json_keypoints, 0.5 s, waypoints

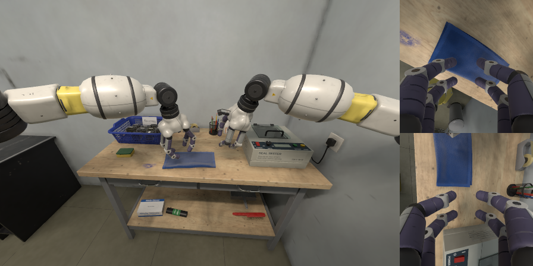R 823 -165 162, 35 23 -91, 94 -1 35, 50, tips 29 -38 235, 29 37 235, -29 38 234, -29 -38 235. L 803 96 108, 20 -11 -97, 51 -83 20, 50, tips 30 38 234, 29 -38 235, -29 -38 234, -29 38 234. Camera 162 -2 559, 88 -2 -47, -2 -100 0
{"right": {"points": [781.7, -192.1, 271.3, 790.8, -164.5, 149.8, 855.8, -165.5, 174.3], "thumb": [29.5, -37.7, 234.8], "index": [29.5, 37.4, 234.6], "middle": [-29.5, 38.1, 234.4], "ring": [-29.5, -38.2, 234.6]}, "left": {"points": [779.8, 109.4, 225.4, 821.4, 66.6, 115.5, 785.2, 125.3, 101.5], "thumb": [29.7, 38.1, 234.2], "index": [29.5, -37.9, 234.7], "middle": [-29.5, -38.0, 234.5], "ring": [-29.5, 38.0, 234.4]}}

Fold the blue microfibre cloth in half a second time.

{"right": {"points": [856.2, -282.5, 323.8, 858.8, -256.2, 201.9, 924.1, -257.2, 222.3], "thumb": [29.5, -37.8, 234.8], "index": [29.5, 37.2, 234.7], "middle": [-29.5, 37.7, 234.3], "ring": [-29.5, -38.4, 235.1]}, "left": {"points": [834.9, 49.2, 230.5, 836.2, 13.8, 110.5, 836.6, 84.3, 110.4], "thumb": [29.7, 38.8, 234.6], "index": [29.5, -38.2, 234.8], "middle": [-29.5, -37.9, 234.4], "ring": [-29.5, 37.3, 234.4]}}
